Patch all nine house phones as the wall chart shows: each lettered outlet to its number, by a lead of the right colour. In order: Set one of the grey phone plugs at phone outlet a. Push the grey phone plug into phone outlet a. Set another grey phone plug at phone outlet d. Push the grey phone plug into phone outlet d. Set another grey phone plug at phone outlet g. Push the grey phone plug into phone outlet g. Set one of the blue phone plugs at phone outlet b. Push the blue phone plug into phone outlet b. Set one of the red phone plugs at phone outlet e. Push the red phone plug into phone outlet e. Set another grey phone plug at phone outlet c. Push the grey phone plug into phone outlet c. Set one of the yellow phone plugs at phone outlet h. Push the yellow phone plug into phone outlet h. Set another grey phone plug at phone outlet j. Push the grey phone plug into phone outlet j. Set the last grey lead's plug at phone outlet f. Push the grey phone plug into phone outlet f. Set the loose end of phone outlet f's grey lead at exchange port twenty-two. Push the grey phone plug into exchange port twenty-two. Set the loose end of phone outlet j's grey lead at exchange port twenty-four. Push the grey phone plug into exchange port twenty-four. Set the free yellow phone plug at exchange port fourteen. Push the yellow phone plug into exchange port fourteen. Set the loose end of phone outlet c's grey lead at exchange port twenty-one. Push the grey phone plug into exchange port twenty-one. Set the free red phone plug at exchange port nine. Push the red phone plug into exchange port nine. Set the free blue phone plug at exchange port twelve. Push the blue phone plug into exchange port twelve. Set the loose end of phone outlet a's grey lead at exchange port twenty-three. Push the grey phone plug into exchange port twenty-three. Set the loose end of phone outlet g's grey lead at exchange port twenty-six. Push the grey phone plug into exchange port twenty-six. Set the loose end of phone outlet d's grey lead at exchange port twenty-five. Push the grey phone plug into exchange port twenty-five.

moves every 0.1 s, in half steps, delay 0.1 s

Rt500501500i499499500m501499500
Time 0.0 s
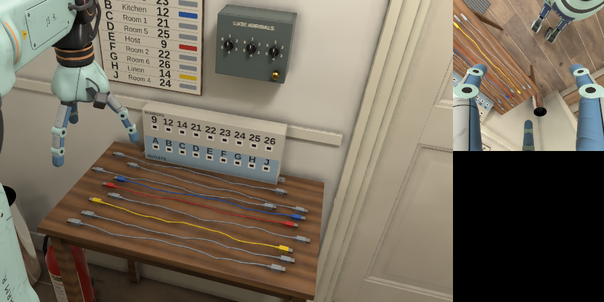C535 R442604409500600500401500488142t500418647i571541647m429541647e438547322

Ri496498501m504498501
Rt500519506i484491505m516491505
Rt500523507i484491505m516491505
Rt500523506i484491504m516491504
Rt500527501i484491502m516491502
Rt500529499i484491501m516491501
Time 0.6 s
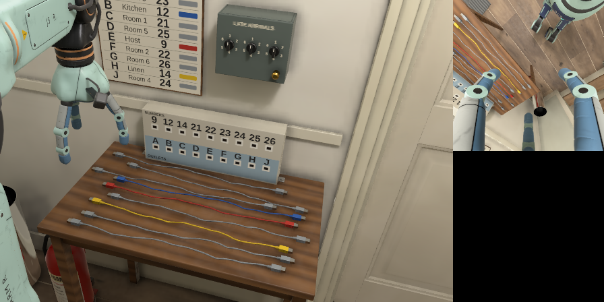C535 R442604409500600500401500488107t500441654i554531652m446531652e438547322

Rt500530495i484491500m516491500
Rt500529492i485491499m515491499
Rt500528489i488493498m512493498
Rt500526486i491495498m509495498
Rt500524483i494496497m506496497
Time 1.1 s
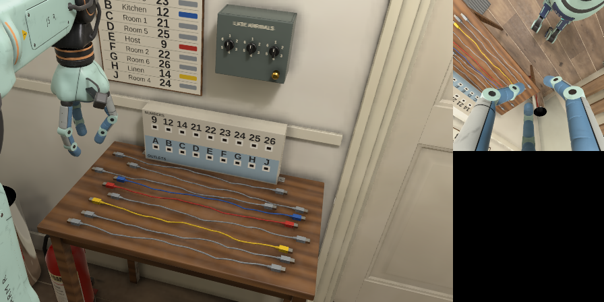C535 R442604409500600500401500488039t500488646i531518652m469518652e438547322

Rt500521481i495497497m505497497
Rt500517483i496497497m504497497
Rt500513486i496498498m504498498 B504499495
Rt500508488 B514496483
Rt500503494 B528491468
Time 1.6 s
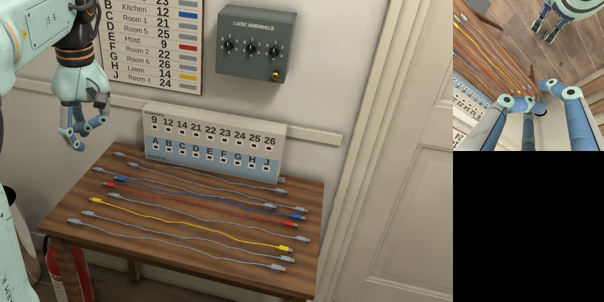C535 R442603409500600500401500488033t500521619i523513647m477513647e438547323

Rt500500497 B541486454
Rt500499498 B550483443
Rt500500497 B555481436
Rt500500497 B556481434
Rt500500496 B552482439
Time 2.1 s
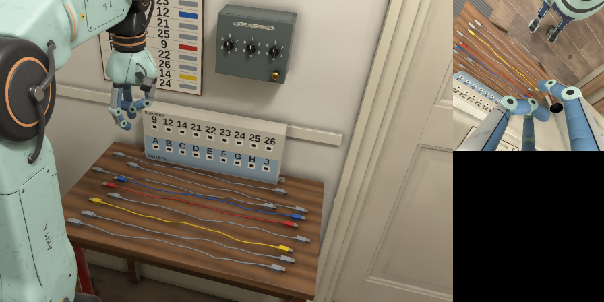C535 R463604430500600500400500506033t500524611i521512647m479512647e444547346

Rt500500496 B546484447
B537488457
B524492471
B510497487
Rt500500501
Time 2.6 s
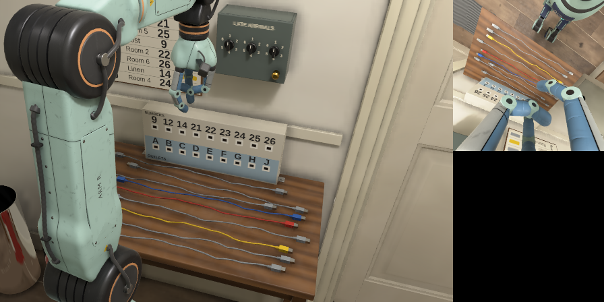C535 R489604449500600500403500525033t500525606i521512647m479512647e454547368

hold
Rt500501502
Rt500501502
Rt500501502
Rt500500503
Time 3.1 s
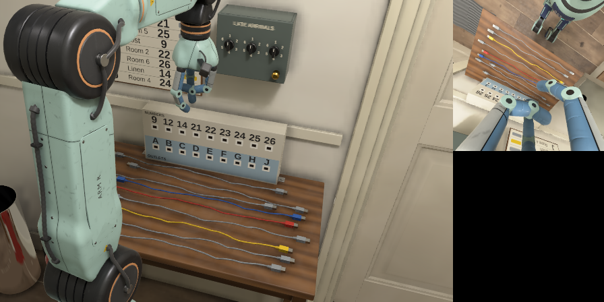C535 R489604448500600500403500525033t500525608i521512647m479512647e454547368

hold
hold
hold
R500506500e500506500
R500520500e500518500
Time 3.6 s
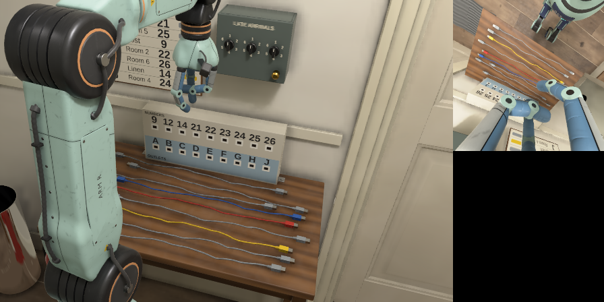C535 R489604448500600500403500525033t500525611i521512647m479512647e454547368

R500532500e500532500
R500542500e500538500
R500552500e500538500
R500550500e500538500
R500542500e499540501
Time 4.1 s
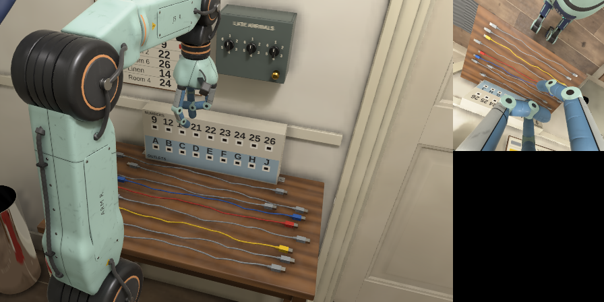C535 R489615448500600500403500525033t500525611i521512647m479512647e454555368

R500538500e499540501
R500538500e500540503
R501544501e500542503
R501542501e500542503
R500540500e499542501
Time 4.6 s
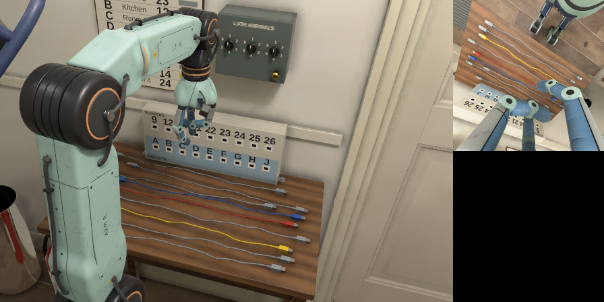C535 R489627448500600500403500525033t500525611i521512647m479512647e453566369

R500540500e499544501
R500540500e499544501
R500534500e499544501
R499522499e497540500
R500508497
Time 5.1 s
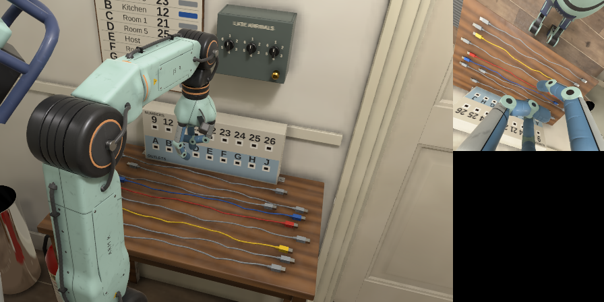C535 R489637448500600500403500525033t500525611i521512647m479512647e453578369

hold
R500500500
hold
hold
Ri502501499m498501499
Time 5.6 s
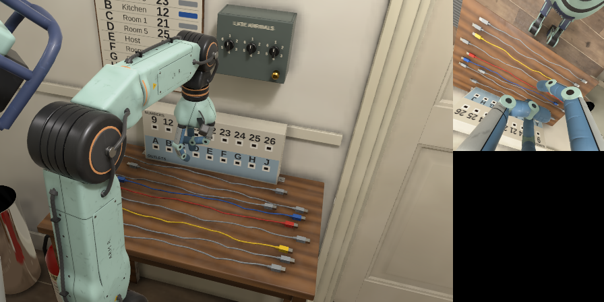C535 R489637448500600500403500525033t500525611i521512647m479512647e452580369

hold
hold
hold
hold
hold
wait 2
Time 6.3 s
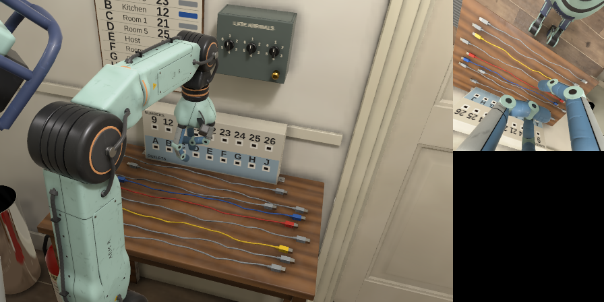C535 R489637448500600500403500525036t500525611i523513646m477513646e452580369

hold
hold
R485514516
R466528534501502501500
R453540549502506504500
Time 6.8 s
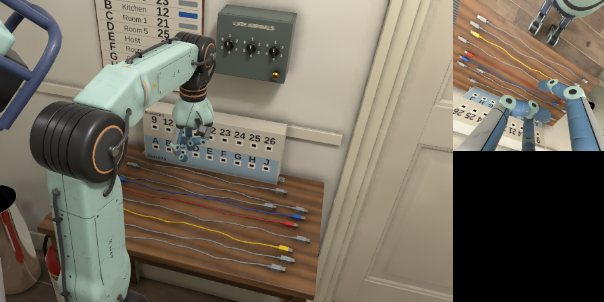C535 R487639450501600500403500525036t500525611i523513646m477513646e453580369

R445548558502508507500
R438556566502510510500
R432562573505514512500
R426564576505516515500
R426564576507516517500
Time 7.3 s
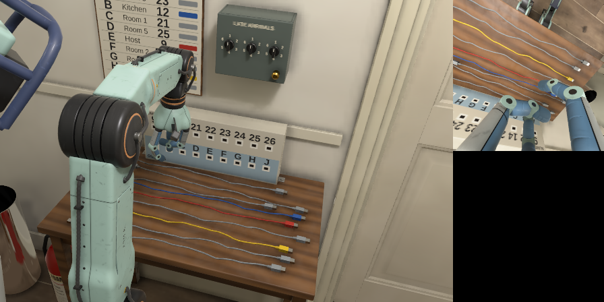C535 R470653468493600503406493534036t500525611i523513646m477513646e458582380

R429564576508518515500
R429564576508518515500
R427564575509518517500
R426566576509520517500
R426566576511520515500
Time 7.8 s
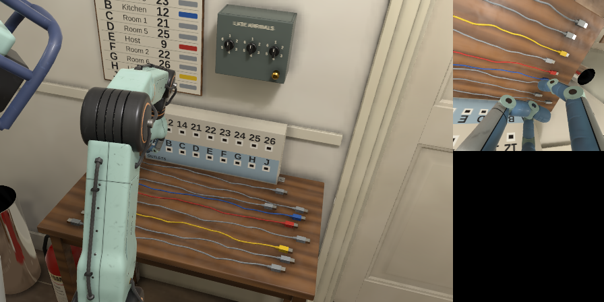C535 R450671489480598511415478548036t500525611i523513646m477513646e459587397

R428566577511518515500
R429562579511518515500
R434560583512518514500
R438554590512518514500
R447548595511516512500
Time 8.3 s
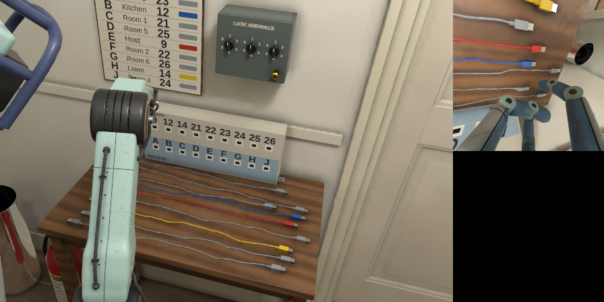C535 R431688511472593522428464559036t500525611i523513646m477513646e456597414

R458538591510512509500
R469528585507510507500
R477520573506508505500
R482516559
R490508534504502501500
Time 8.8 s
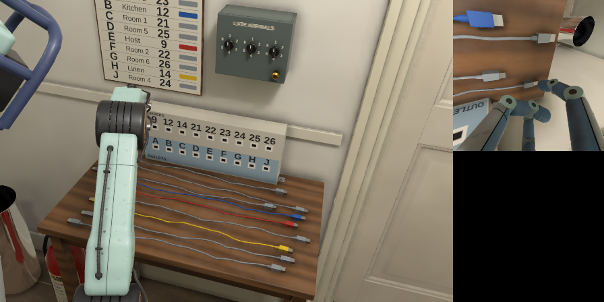C535 R421696534468590530436456563036t500525611i523513646m477513646e451612432

hold
hold
hold
R502526504501498501500
R502550507
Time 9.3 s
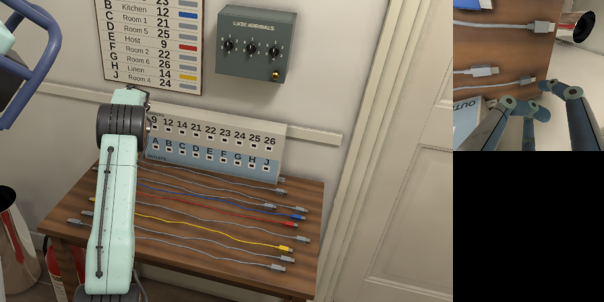C535 R420697537468589532436455562036t500525611i523513646m477513646e450615434

R503552506
R501540501500498500500
R500524500
hold
hold
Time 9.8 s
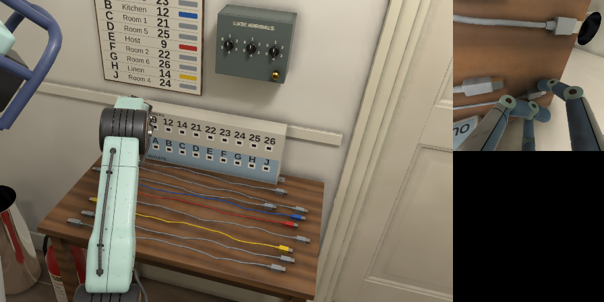C535 R421708538467589531435454561036t500525611i523513646m477513646e450619438

Ri494496501m505497501
Ri489493497m508495500
Ri486492494m514492494
Ri491495495m510493494
Ri493497496m507495495
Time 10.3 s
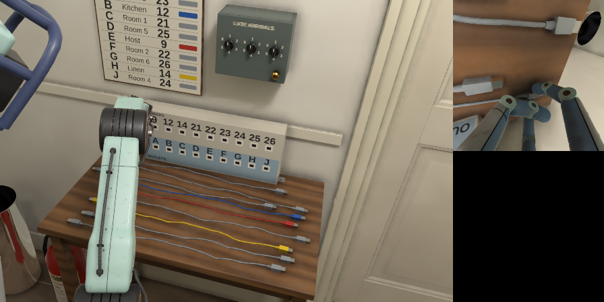C535 R421707538467589532435454561022t500525611i513507643m485509644e450619438

Rm505499497
Rm504500498
hold
Rm504500499
hold
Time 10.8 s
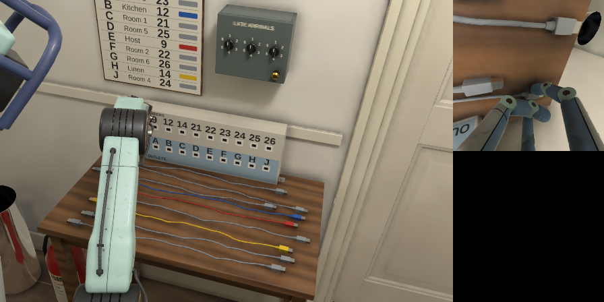C535 R421708538467589531435454561021t500525611i513506643m485507643e450619438

hold
R496486478500508500500
R490472454500518503500
R487460437502530504500
R489458431500540503500
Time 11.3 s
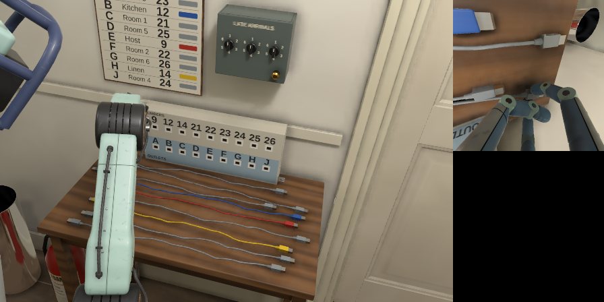C535 R419704531469588535442453567021t500525611i513506642m485507643e450613433

R501460436501546501500
R517464445501550501500
R532474462500550503500
R541482475500550503500
R549490488501548501500
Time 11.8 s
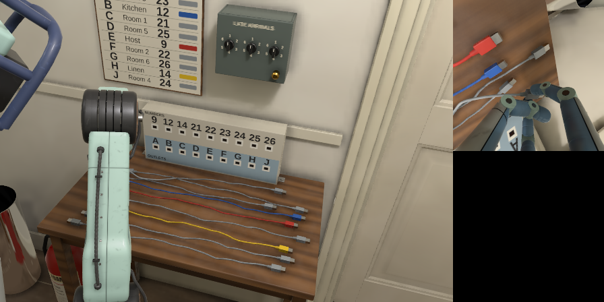C535 R424694517485587547478451584021t500525611i512505642m485507644e451597415

R552494496504550501500
R555496501503550503500
R557498506501548501500
R562500515503548500500
R558504525503542500500
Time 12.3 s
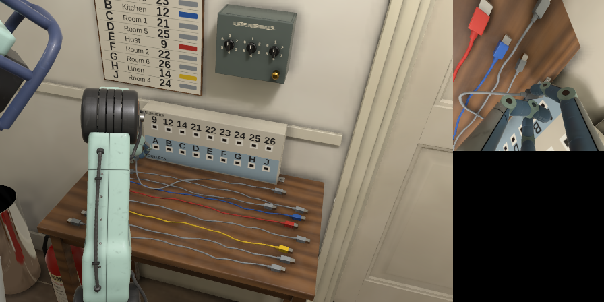C535 R439693517506585552518448584021t500525611i512505642m485507644e452595412

R543508536501526499500
R526510540501512499500
R511508526
R505502510
hold
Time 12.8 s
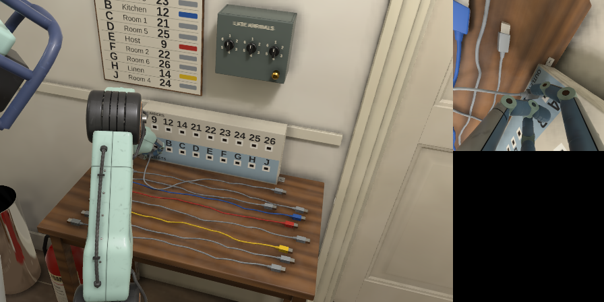C535 R448695525515585551531447579021t500525611i512505642m485507644e452599418

hold
R502496507496500502500
R501494514493500502500
R502496515494500500500
R504498514
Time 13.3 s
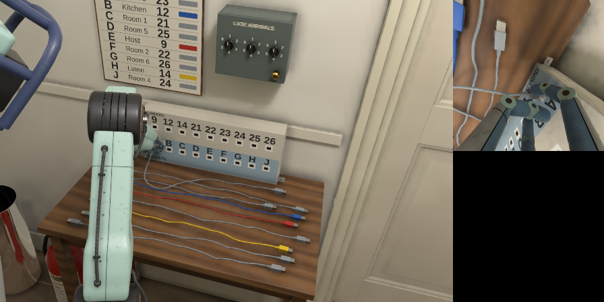C535 R448694527515586548532450580021t500525611i512505642m485507644e452600419

R505498515
R504500517
R500500508
R499500499
hold
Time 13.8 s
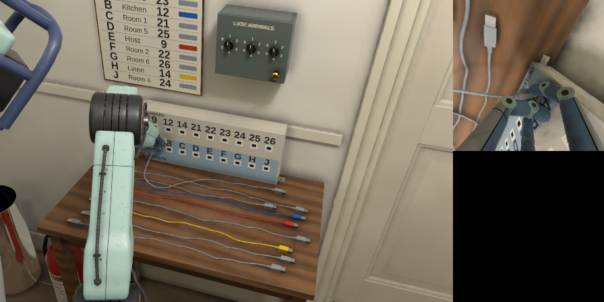C535 R449694529515587548532450581020t500525611i511504641m484507644e452602422

hold
hold
hold
R500500492
R498500485
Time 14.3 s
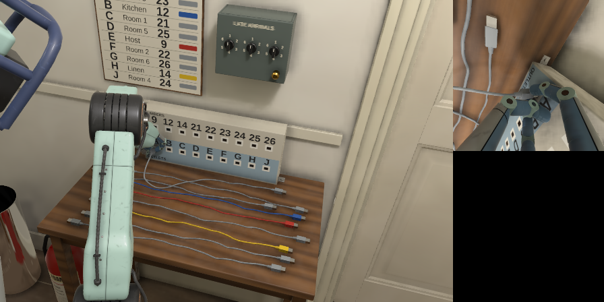C535 R449694528515587548532450581020t500525611i511504642m485507644e452602421

R495500482
R496502483
R498500490
hold
hold
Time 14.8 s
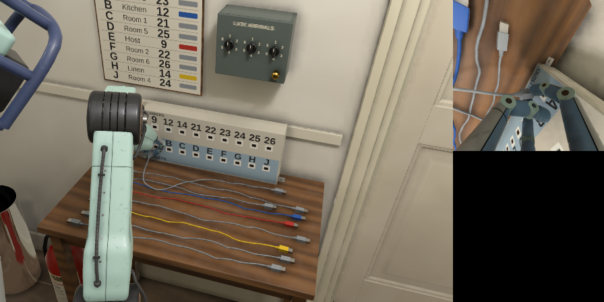C535 R448694525515587548532450581020t500525611i511504642m485507644e452600419

hold
R492490479499492501500
R484478461499482501500
R465474474499470499500
R449482500499458499500
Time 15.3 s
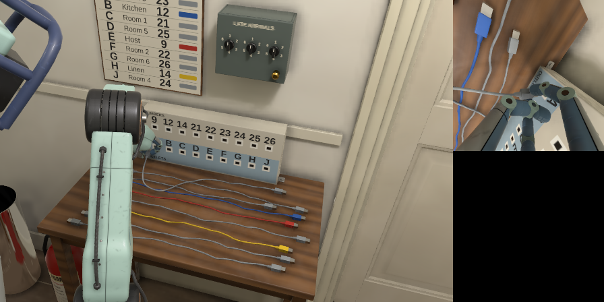C535 R445691520510587549524450583020t500525611i511504642m485507644e453597415

R447490523497454500500
R452496532497452500500
R458500538499450499500
R461504537499450499500
R461510537499452499500
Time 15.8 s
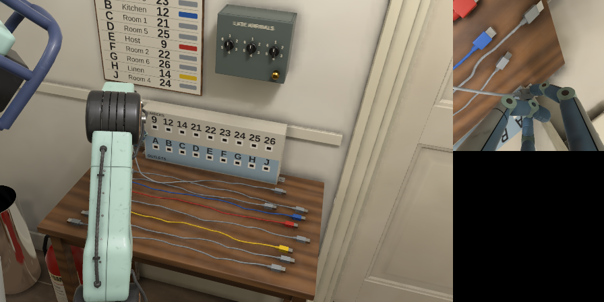C535 R432689527490588546485452587020t500525611i511504642m485507644e452599418

R462518539499452499500
R465532536500450500500
R472544531501450499500
R479552524501456499500
R484558518500462500500
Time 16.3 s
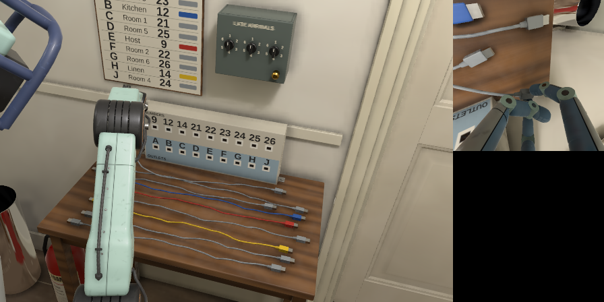C535 R422697536472589537447454571020t500525611i511504642m485507644e450611431

R491552510500474500500
R496540504501486499500
R499522501
hold
hold
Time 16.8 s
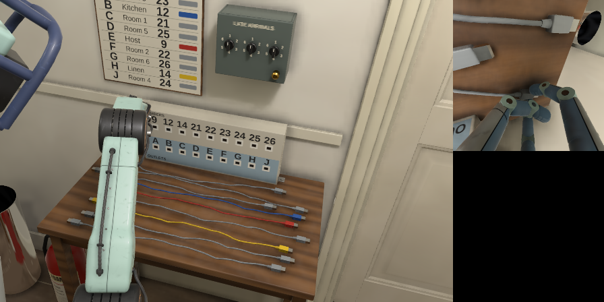C535 R420707538467589532436455561020t500525611i511504642m485507644e450620438

hold
Ri506504499m493504499
Rm494504499
Ri506504499m494504498
Ri509506501m493504501
Ri508506504m496503503
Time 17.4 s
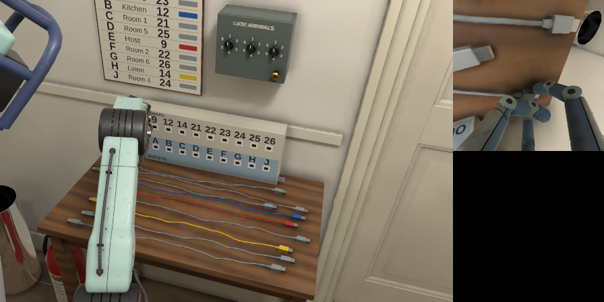C535 R420708538467589532436455562030t500525611i517508640m479511642e450620438

Ri504503504m500501503
Ri500501503m501500503
Ri500500503
Rm501500501
Ri500500501
hold
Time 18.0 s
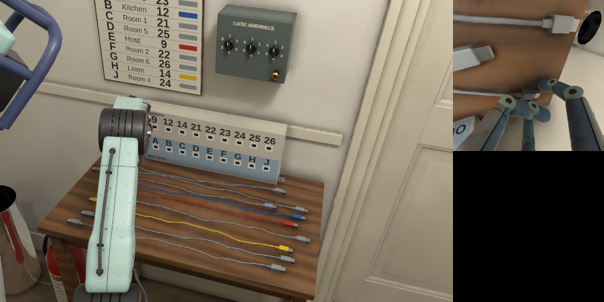C535 R420707538467589532436455562037t500525611i524513646m477513646e450620438

Ri499500500
R500498500
R500484500
R499468501
R500460500
R501462501
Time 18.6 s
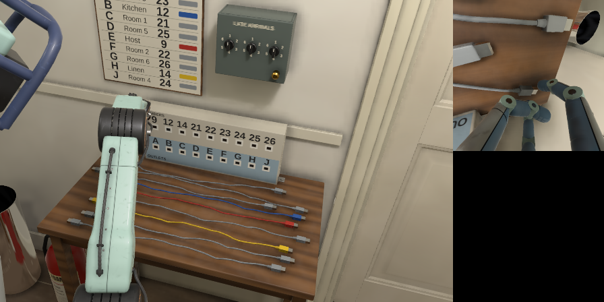C535 R420704538467589532436454562036t500525611i523513646m477513646e450619437

R500478500
R499492501
hold
R500500500
R501498499
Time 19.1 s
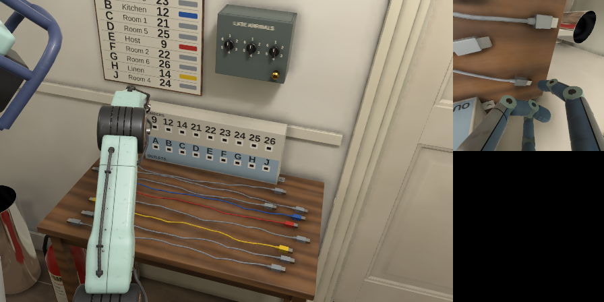C535 R420699538467589532436455562036t500525611i523513646m477513646e450617436

R503488494496500496500
R502480489493500493500
R501486490494500495500
R500496497
hold
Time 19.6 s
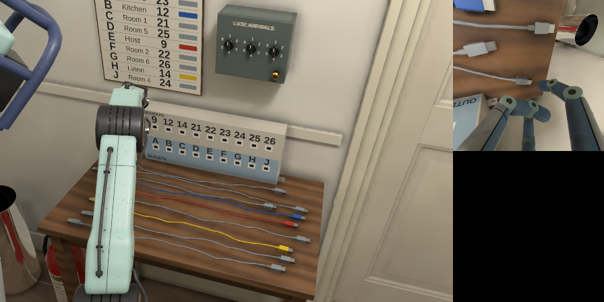C535 R420696536470591528434459563036t500525611i523513646m477513646e449616435

hold
hold
hold
R507526498503510503500
R513550498506518505500
R511554499506514505500
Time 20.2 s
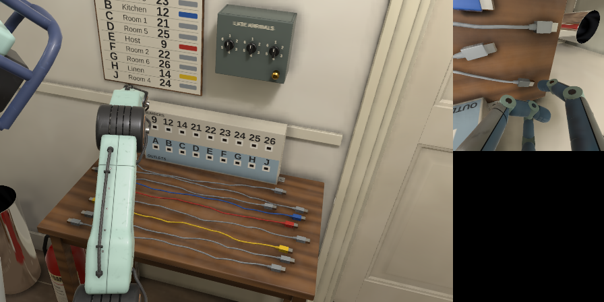C535 R421700536471590531438457566036t500525611i523513646m477513646e450616435

R507544498503508503500
R504524498
R500508500
hold
R500500500
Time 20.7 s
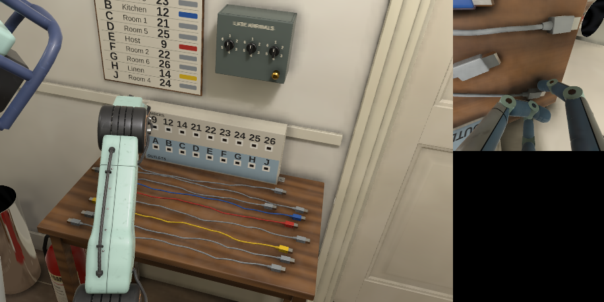C535 R422707536471589534442455568036t500525611i523513646m477513646e450617436

Ri493496501m507496501
Ri488493496m512493496
Ri486492494m514492494
Ri486492493m513492493
Ri487493492m513493492
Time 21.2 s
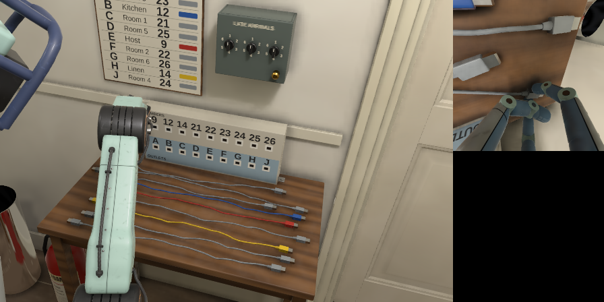C535 R422707536471589534442455568021t500525611i514507644m486507644e450617436

Ri486495492m514494492
Rm514497492
Rm513499494
hold
Rt500500498m513500494
